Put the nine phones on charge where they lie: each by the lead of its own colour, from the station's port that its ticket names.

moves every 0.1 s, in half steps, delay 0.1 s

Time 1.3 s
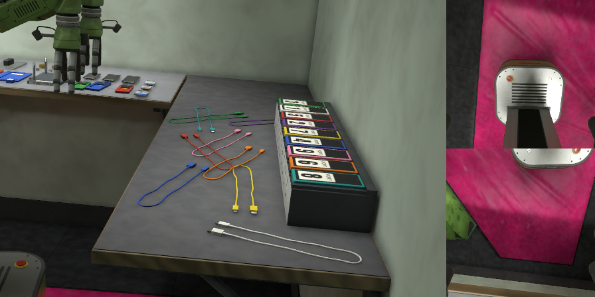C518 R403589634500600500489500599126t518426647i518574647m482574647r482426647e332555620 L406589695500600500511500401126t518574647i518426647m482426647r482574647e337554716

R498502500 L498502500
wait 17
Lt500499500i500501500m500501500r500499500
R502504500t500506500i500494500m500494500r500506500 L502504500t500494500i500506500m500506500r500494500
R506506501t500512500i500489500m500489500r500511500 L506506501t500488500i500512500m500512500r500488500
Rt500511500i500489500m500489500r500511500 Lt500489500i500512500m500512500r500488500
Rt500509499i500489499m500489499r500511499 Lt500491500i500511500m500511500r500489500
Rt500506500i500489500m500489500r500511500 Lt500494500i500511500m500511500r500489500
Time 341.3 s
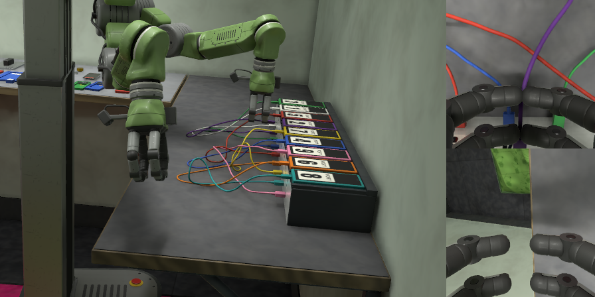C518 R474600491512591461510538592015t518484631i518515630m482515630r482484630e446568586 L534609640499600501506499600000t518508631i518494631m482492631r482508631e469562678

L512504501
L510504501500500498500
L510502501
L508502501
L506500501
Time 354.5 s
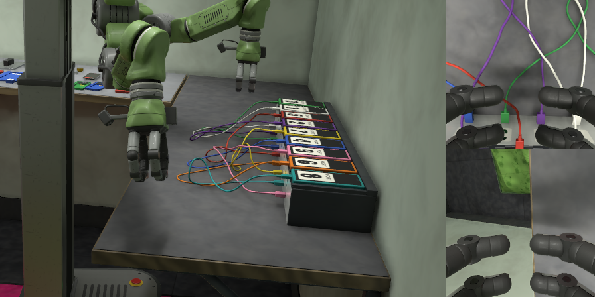C518 R474600491512591461510538592015t518484631i518515630m482515630r482484630e447568585 L524593662500600500506500600026t519521631i518479631m482479631r482521630e458558690

hold
hold
hold
hold
hold
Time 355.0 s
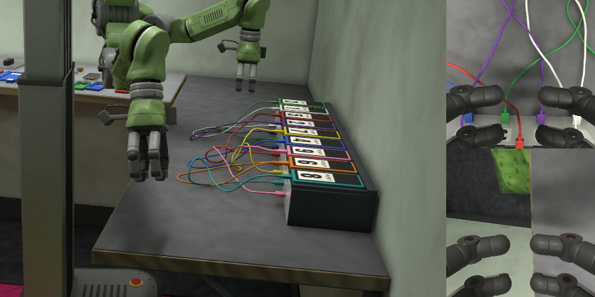C518 R475600491512591461510538592015t518484631i518515630m482515630r482484630e447568585 L524593662500600500506500600026t519521631i518479631m482479631r482521630e458558690

hold
hold
hold
hold
hold
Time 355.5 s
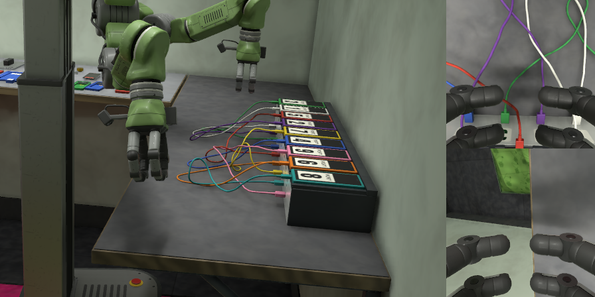C518 R474600491512591461510538592015t518484631i518515630m482515630r482484630e447568585 L524593662500600500506500600026t519521631i518479631m482479631r482521630e458558690

done
